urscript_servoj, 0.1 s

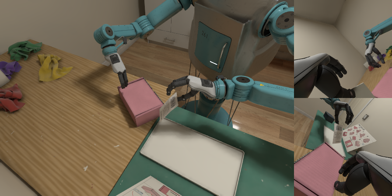R joints 66 16 -36 70 76 -85 -50, 580 -76 130, 2 10 -99, 12 99 10, 23, tips 16 29 123, 21 66 125, 5 69 125. L joints 50 75 -70 140 -39 -34 105, 468 162 202, 66 -43 -62, -55 30 -78, 44, tips 15 -13 124, 21 -71 125, 5 -72 125. Torso joints 272. Base. Camera 736 494 664, -28 -60 -75, -87 49 -6
servoj([1.1508, 0.2831, -0.6296, 1.2183, 1.3226, -1.4813, -0.8758]) # right
rq_move(194) # right
set_thumb([0.016, 0.029, 0.123]) # right
set_index([0.021, 0.066, 0.125]) # right
set_middle([0.005, 0.069, 0.125]) # right
servoj([0.8685, 1.3071, -1.2244, 2.4349, -0.6880, -0.5919, 1.8401]) # left
rq_move(138) # left
set_thumb([0.015, -0.013, 0.124]) # left
set_index([0.021, -0.071, 0.125]) # left
set_middle([0.005, -0.072, 0.125]) # left
set_torso([0.272])
set_base([0.000, 0.000, 0.0000])

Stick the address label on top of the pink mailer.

servoj([1.1023, 0.3787, -0.5503, 1.2925, 1.3918, -1.4979, -0.8826]) # right
rq_move(175) # right
set_thumb([0.015, 0.023, 0.125]) # right
set_index([0.021, 0.069, 0.126]) # right
set_middle([0.004, 0.069, 0.126]) # right
servoj([0.8618, 1.1702, -1.2640, 2.4465, -0.7240, -0.7599, 1.7829]) # left
rq_move(149) # left
set_thumb([0.015, -0.013, 0.125]) # left
set_index([0.022, -0.066, 0.125]) # left
set_middle([0.005, -0.067, 0.125]) # left
set_base([0.000, 0.000, 0.0002])
